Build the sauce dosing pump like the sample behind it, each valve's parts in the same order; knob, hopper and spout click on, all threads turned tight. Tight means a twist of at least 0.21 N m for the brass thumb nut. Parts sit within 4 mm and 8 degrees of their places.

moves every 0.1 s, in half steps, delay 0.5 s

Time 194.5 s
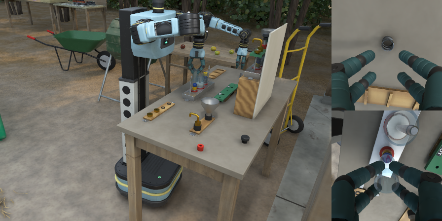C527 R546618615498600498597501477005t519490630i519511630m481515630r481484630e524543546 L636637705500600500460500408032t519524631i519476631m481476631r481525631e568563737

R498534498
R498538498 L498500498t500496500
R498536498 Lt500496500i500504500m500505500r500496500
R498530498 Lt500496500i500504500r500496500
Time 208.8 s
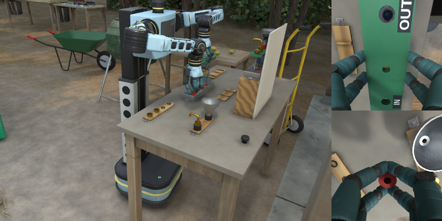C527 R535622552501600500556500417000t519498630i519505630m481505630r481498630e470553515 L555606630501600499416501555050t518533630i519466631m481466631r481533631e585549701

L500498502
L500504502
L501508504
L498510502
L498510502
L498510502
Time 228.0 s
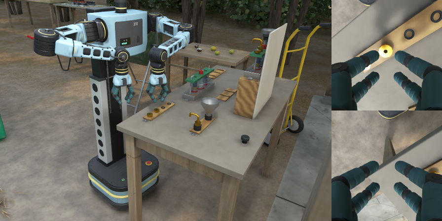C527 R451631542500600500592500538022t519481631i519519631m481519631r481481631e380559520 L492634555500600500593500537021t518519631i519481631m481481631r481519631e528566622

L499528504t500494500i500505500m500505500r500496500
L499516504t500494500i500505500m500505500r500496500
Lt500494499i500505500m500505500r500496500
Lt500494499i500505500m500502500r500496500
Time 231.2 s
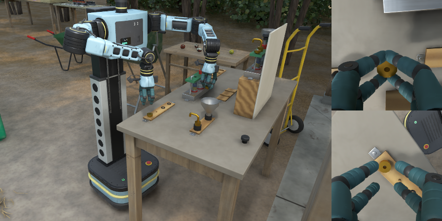C527 R480632543499600500467499594022t519481631i519519631m481519631r481481631e411556516 L561627587499600499559501581000t520503630i519495630m481493630r481508630e550562660

L510466659502470502500
L510468649502474502500
L508472627502480502500
L505478605502484500500
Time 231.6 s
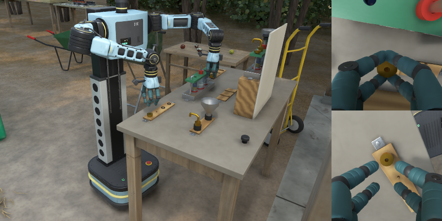C527 R484634543500600500455500589022t519481631i519519631m481519631r481481631e415556517 L568621615500600499538501593000t520503630i519495630m481493630r481508630e550558686

L503488573
L501498547502494500500
L499504523
L498508511
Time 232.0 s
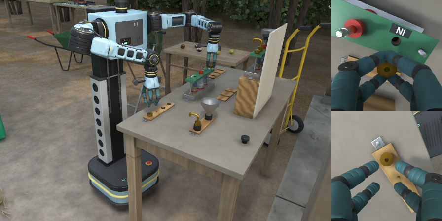C527 R484634543500600500455500589022t519481631i519519631m481519631r481481631e415556517 L571615642500600499521501598000t520503630i519495630m481493630r481508630e540559710

hold
hold
hold
L498498498
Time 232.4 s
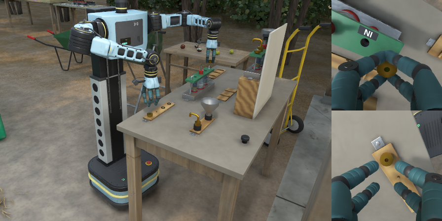C527 R484634543500600500455500589022t519481631i519519631m481519631r481481631e415556517 L572613655500600499515501599000t520502630i519495630m481493630r481508630e532561720

hold
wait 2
R496500499 L496498499
R495500497 L493498497
hold
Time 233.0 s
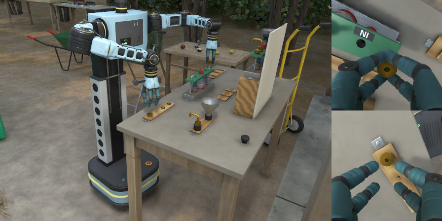C527 R484634543500600500455500589022t519481631i519519631m481519631r481481631e415556517 L572614656500600500514500599000t520502630i519495630m481493630r481508630e531561721

hold
hold
hold
R496520501 L498506498
R494542499 L495514497
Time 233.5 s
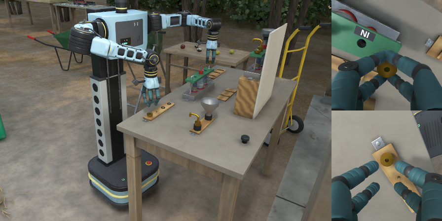C527 R484634543500600500455500589022t519481631i519519631m481519631r481481631e415556517 L572614655500600500514500599000t520502630i519495630m481493630r481508630e531561721

R494562499 L495518497
R496568499t500505500i500495500m500495500r500505500 L496514499
R496560501 L498512500
R496546501i500495500m500495500r500505500 L498514500
R496530501t500505500i500495500m500495500r500505500e509510502 L498516500
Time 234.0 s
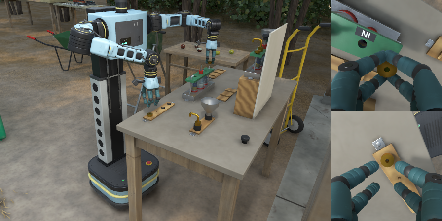C527 R484635543500600500455500589022t519481631i519519631m481519631r481481631e415557517 L572615655500600500514500599000t520502630i519495630m481493630r481508630e532561721

R498516498t500505500i500495500m500495500r500505500e509504502 L496516501
Rt500505500i500495500m500495500r500505500e504500501 L496512501
R498502500t500499500i500495500m500499500r500505500 L498508498
Ri500500499m500501500r500505500
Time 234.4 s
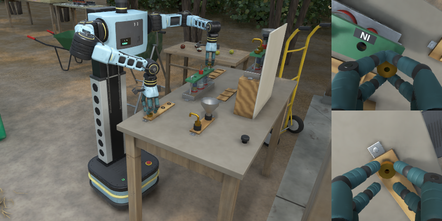C527 R483646543499600500455500589015t519485631i519516631m481516631r481484631e417562517 L571618655500600500514500599000t520502630i519495630m481493630r481508630e532561721

Rt500502499i500497499m500497499r500502499
Rt500507498i500493497m500491497r500506497
Rt500508498i500490496m500488496r500508496
Ri500490496m500490496r500509496
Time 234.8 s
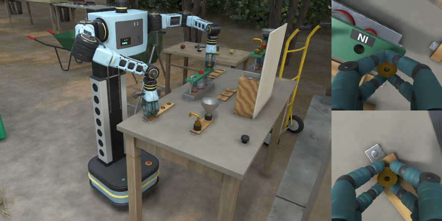C527 R483650542500600500455500589006t519490631i519512631m481511631r481489631e418563518 L571621655500600500514500599000t520502630i519495630m481494630r481508630e532561721

R498496498i500493497r500507497
R498484498 Lt499498498i500506497m500506497r500494497
R498466502500496500500 Lt499507500i500496500m500497500r500502500
R499446515500482500500 Lt499512501i500490501m500491501r500508501
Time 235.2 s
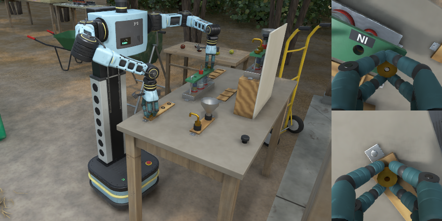C527 R483650543500600500455500589004t519490631i519510631m481511631r481491631e418563518 L571621655500600500514500599000t520503630i519495630m481494630r481508630e532561721

R500430529500466500500 L498494500t499512501i500489501m500490501r500508501
R500424541500444500500t499504498i500492496m500493496r500508496 L496484501t499511501i500490501m500490501r500508501
R500426549500426500500t499505498i500491496m500491496r500509496e511462504 L496468501t499508500m500494500
R500432551500416500500t499506497i500490495m500490495r500510495 L495444495500502500500t500502500i500498500m500498500r500502500
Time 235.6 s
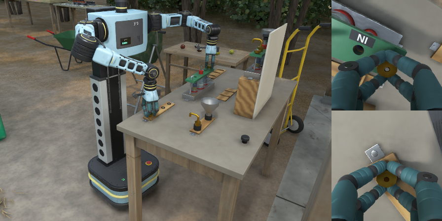C527 R483650543500600500455500589000t519493630i519507630m481507630r481493630e418563517 L571621655500600500514500599000t520503630i519495630m481494630r481508630e532561721

R500436549500412500500i500489495r500511495 L492426481502506500500t500499500
R500438547500412500500m500490495 L480424445502514500500r500499500
R499438545500414500500 L469436408500522500500
R499438543500420500500e516468509 L460460377500530502500
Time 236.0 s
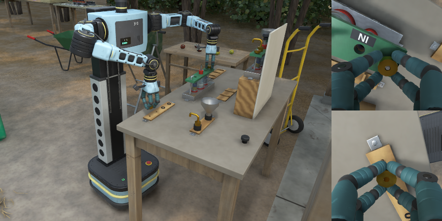C527 R483639546500600500440500580000t519493630i519507630m481507630r481493630e417559517 L572621655500600500514500599015t519516631i519485631m481485631r481516631e532561721

R501442543500430502500 L455478362500534502500e563472397
R499452537500446502500 L452492357500536500500e559474388
R500462529500464500500 L452496359498536500500e549476382
R497476517502480500500 L454500368498534500500
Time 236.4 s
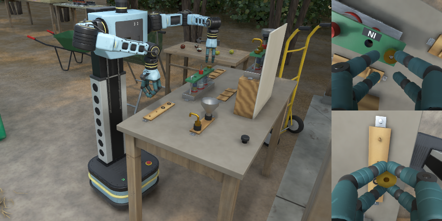C527 R484627555500600499408500539000t519494629i519506629m481506630r481493630e420553518 L570609651500600500518500598019t518518631i519483631m481483631r481518631e534560718

R498486511502490500500 L459500380498530500500
L465502401498522498500
L471502420498516498500
L478502443498510500500
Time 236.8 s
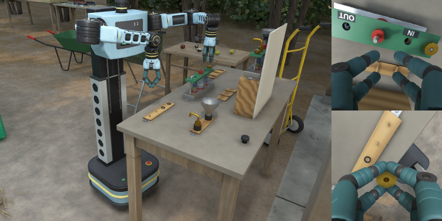C527 R484617563500600499400500496000t519494629i519506629m481506630r481493630e423548520 L564604628500600501536499593019t518517631i519483631m481483631r481517631e545556702

L486500460498506500500
R496498501 L491500475
L493498487
L497498495
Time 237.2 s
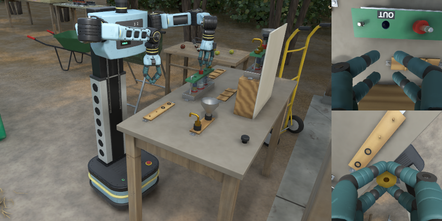C527 R484614565500600500401500486000t519494629i519506629m481506630r481493630e424546520 L557604607500600501553499585019t518517631i519483631m481483631r481517631e550553683

L498498498
hold
hold
hold
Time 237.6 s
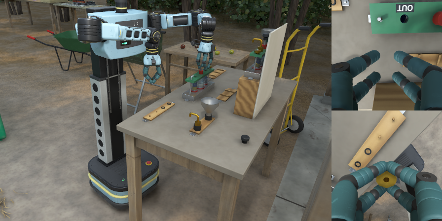C527 R484614565500600500401500486000t519494629i519506629m481506630r481493630e424546520 L554605598499600501557500582019t518517631i519483631m481483631r481517631e551553674

hold
L498500502
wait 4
B502500506
B506499517
B511498529
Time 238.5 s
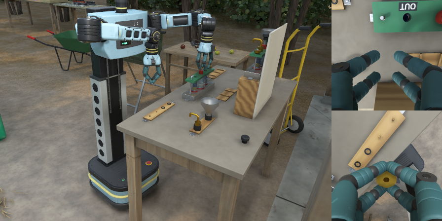C527 R484614565500600500401500486000t519494629i519506629m481506630r481493630e423546520 L554605597500600500557500582019t518517631i519483631m481483631r481517631e551553674

B515497541
B518496551
B521496561
L496498503 B524496568
B527496574
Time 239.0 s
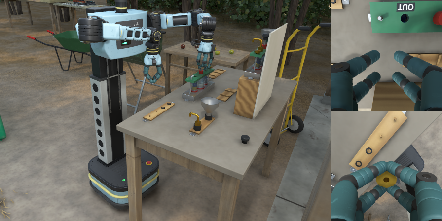C527 R486613566500600500401500484000t519494629i519506629m481506630r481493630e427546520 L555604599500600500555500583019t518517631i519483631m481483631r481517631e551553676

B528495577
B528495579
B528496579
B528496578
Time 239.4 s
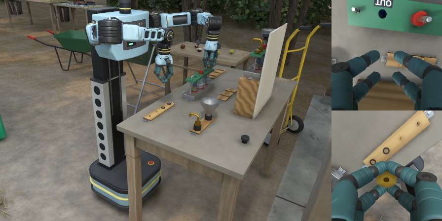C527 R501614568500600500405500470000t519494629i519506629m481506630r481493630e449546514 L564605611500600500543500590019t518517631i519483631m481483631r481517631e549553686

B527496574
B524496568
B521496560
B518497551
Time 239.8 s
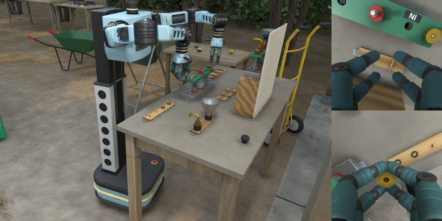C527 R524614577500600500414500450000t519494629i519506629m481506630r481493630e484546513 L575605633499600500521500598019t518517631i519483631m481483631r481517631e544553703

B514497540
B510498529
B506499517
hold
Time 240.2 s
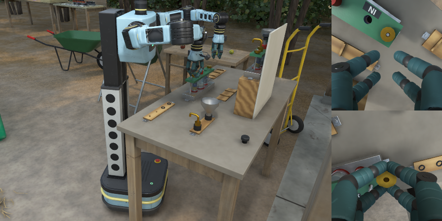C527 R543614591500600500427500432000t519494629i519506629m481506630r481493630e518546519 L581605657499600500500500600019t518517631i519483631m481483631r481517631e535553718

hold
hold
hold
R500500500
